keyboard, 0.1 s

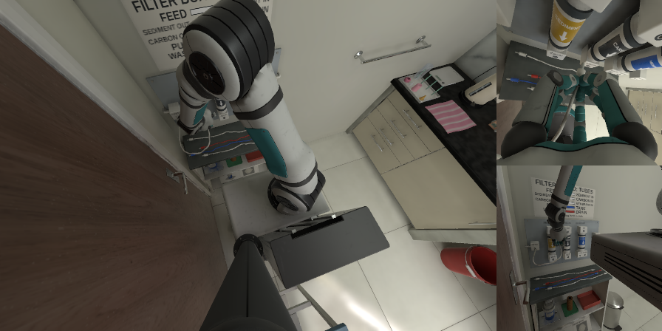R -205 685 527, 1 74 67, 95 21 -24, 7, tips 0 -12 145, 10 -3 145, 5 8 145, -7 12 145, -12 -6 145. Base. Camera 1013, 0 93 36, 100 0 0

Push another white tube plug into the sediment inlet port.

> a8 r15 w2 i1 q4 x7
